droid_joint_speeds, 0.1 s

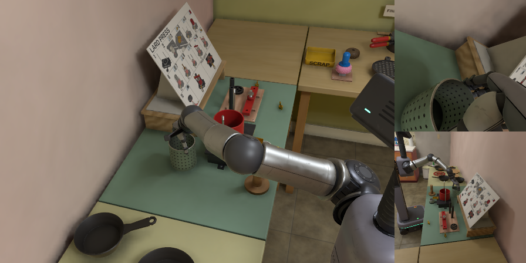R joints 115 -6 -62 84 63 -33 -4, 519 -486 96, 1 0 -100, 43 -90 0, 81, tips 13 -11 103, 18 90 104, 3 89 105, -10 86 102. Torso joints 678. Base. Camera 381 452 943, 6 -76 -65, -100 -4 -5

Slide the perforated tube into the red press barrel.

[0.07, -0.02, -0.09, -0.04, -0.09, -0.13, 0.06, 0.11, 0.000, 0.000, 0.000, 0.000, 0.000, 0.000, -0.001, -0.016, 0.000, -0.002, -0.012, -0.001, 0.000, 0.000, 0.000, 0.00]
